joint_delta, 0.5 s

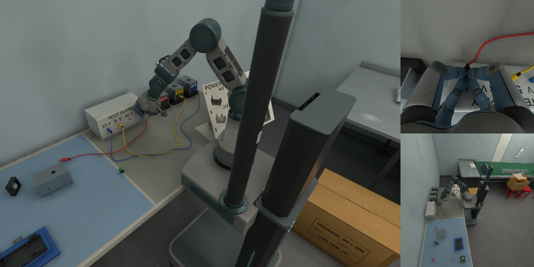R joints 61 -88 32 114 10 4 -28, 602 27 68, 52 7 -85, 51 77 37, 6, tips 0 -15 155, 13 0 154, 0 9 152, -9 0 152. Torso joints 590. Base. Camera -248 555 735, 51 -59 -63, -73 -68 5

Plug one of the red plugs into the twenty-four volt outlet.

R492516519484495496494494t500511495i484500490m500488493r512500493 B500500500
